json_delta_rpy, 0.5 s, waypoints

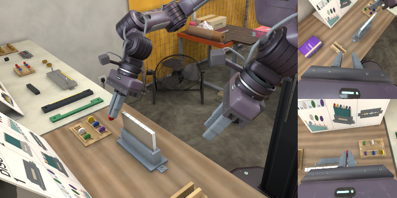R 650 -172 987, 54 6 -84, 11 -99 0, 4. L 546 123 1059, 37 -39 -84, -74 -68 -1, 30. Base. Camera 870 437 1402, -43 -75 -51, -84 53 -7

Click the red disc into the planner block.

{"right": {"position": {"x": -46.0, "y": 105.8, "z": 27.9}, "rotation": {"roll": -0.1, "pitch": -0.2, "yaw": 0.1}, "grip": 0.00}, "left": {"position": {"x": 0.0, "y": -0.1, "z": -0.1}, "rotation": {"roll": 0.1, "pitch": 0.0, "yaw": 0.0}}, "base": {"forward": 0.1, "left": -0.3, "turn_left": 0.0}}
